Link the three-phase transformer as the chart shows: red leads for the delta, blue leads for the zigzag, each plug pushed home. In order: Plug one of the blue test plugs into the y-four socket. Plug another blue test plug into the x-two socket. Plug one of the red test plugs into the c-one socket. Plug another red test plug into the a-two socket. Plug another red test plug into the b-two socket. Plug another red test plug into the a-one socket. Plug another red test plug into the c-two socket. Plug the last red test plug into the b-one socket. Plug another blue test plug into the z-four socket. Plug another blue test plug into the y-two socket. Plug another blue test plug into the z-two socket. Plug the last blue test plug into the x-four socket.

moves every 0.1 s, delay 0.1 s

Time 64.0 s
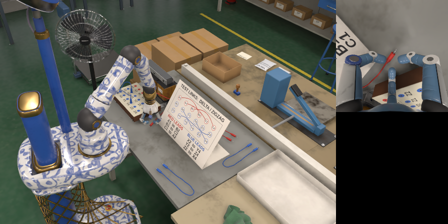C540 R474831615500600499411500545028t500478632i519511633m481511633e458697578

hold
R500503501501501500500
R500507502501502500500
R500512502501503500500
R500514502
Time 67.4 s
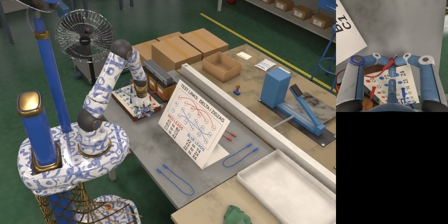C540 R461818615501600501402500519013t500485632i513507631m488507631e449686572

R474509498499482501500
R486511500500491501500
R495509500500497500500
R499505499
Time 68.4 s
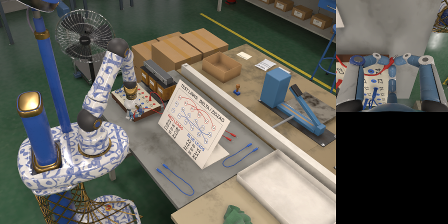C540 R449822614500600500400500491012t500485632i512507632m489507631e446687575

R501510500m501496498
R500510499
R500510500
R499510501500499500500
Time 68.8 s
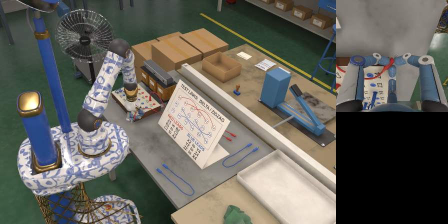C540 R450825614500600500400500491011t500486632i512507632m489507631e446689578

R500508503500493500500
R500506504500486500500
R500505506500482500500
R499503507500481500500t500504497i497500498
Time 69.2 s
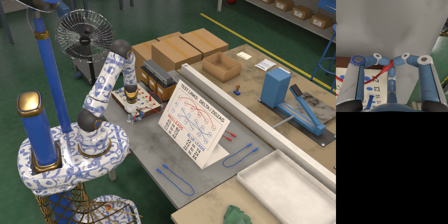C540 R450829614500600500402500479010t500486632i510504630m487506631e449692580

R499501506500485500500
R499500505500490500500
R499499502
R499496500t500505497i497499499m502497500
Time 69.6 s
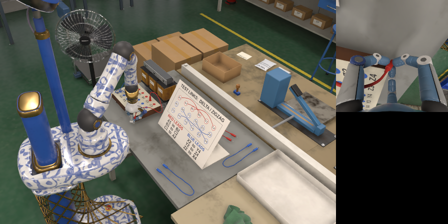C540 R450829616499600500407500462009t500486631i510505630m489506630e450693580

R499489498
R499480497
R499470497
R500463497i498498499
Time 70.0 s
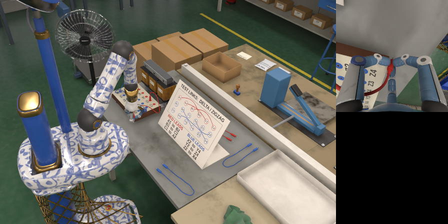C540 R450825615500600500408500461008t500488631i509505630m488506632e450690577

R500459500500501500500i498497498m504497497
R500458506500502500500
R500461517501505499500
R501466528501508499500m504497497
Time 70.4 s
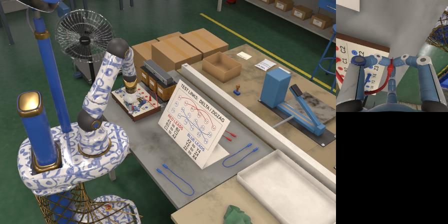C540 R450809616500600501407501462008t500488631i509505630m488507632e446681565

R501474541502512498500
R502482552504515497500e491507521
R502488558505517496500
R502493561505518496500
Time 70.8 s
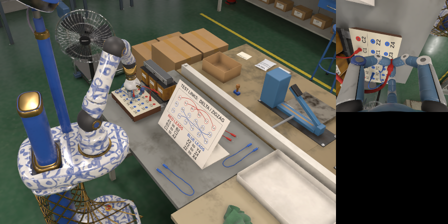C540 R451797634505600504402505481008t500488631i509505630m488507632e442683571

R502497562506518497500
R502501562507518497500
R502505561508518497500t500503498i497497497m505498497
R502509559508517497500
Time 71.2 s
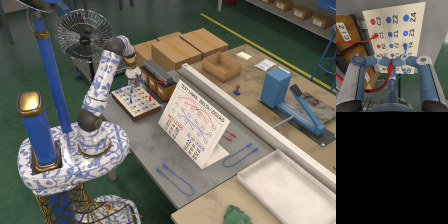C540 R452796657510599509401509504008t500488631i509505630m488507632e440690583

R502515555507516497500
R501520547506514497500
R501525535505510498500t500504499i497499499m505496497
R501527522504506498500
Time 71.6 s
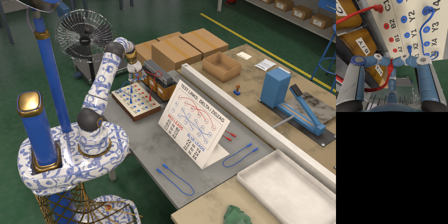C540 R453802679515598513405511527008t500488631i509504630m489507632e437705597

R501527510
R500524503
R501518500
R501511500501500500500t500503499i498499499m504497497
